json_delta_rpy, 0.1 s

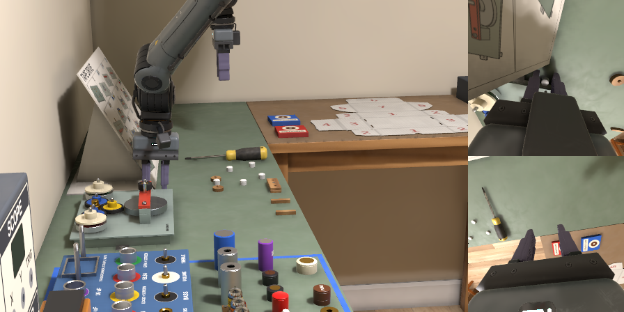R 143 -229 182, 0 0 -100, 1 -100 0, 46. L 322 231 15, 6 0 -100, -100 -1 -6, 27. Base. Camera 267 1793 526, -7 -96 -27, -100 8 -2

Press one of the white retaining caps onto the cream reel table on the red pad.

{"left": {"position": {"x": -0.4, "y": 0.3, "z": -0.7}}}
